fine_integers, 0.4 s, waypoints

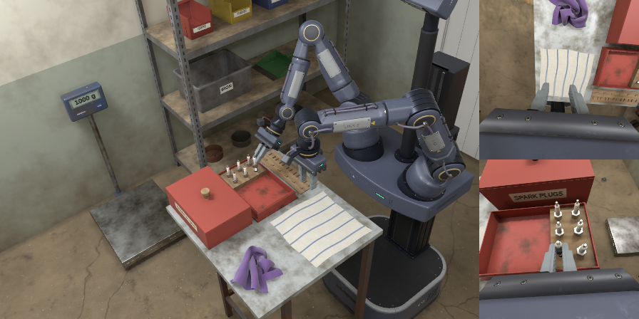R 433 -366 93, 70 1 -72, 1 -100 0, 10. L 514 37 309, 0 0 -100, 0 -100 0, 36. Base. Camera 1198 813 1301, -38 -66 -65, -82 57 -9
43317,-36632,9253,-29034,-134,-11809,1012,51359,3718,30912,-31384,-1,72,3570,0,0,0

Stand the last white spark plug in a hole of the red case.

43361,-36637,8312,-29186,-43,-11700,12,51353,3726,30913,-31384,0,75,3570,15,13,3
